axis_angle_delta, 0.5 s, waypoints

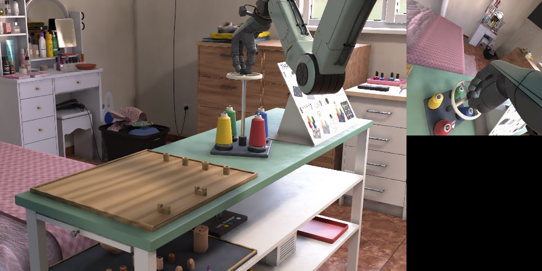R 582 -342 266, 1 0 -100, 88 -48 0, 16, tips 15 36 148, 30 70 150, 8 73 150, -13 49 75. Base. Camera -244 1083 464, 55 -80 -25, -82 -57 1

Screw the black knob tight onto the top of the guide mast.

position: -0.1 -0.1 0.0; rotation: -0.01 0.01 -1.00 27.4; gripper: 0.0; thumb: 1.2 3.4 -1.4; index: -0.3 -1.7 -0.7; middle: -0.1 -1.9 -0.9; ring: 0.0 0.2 -0.6
base: 0.0 0.0 0.0
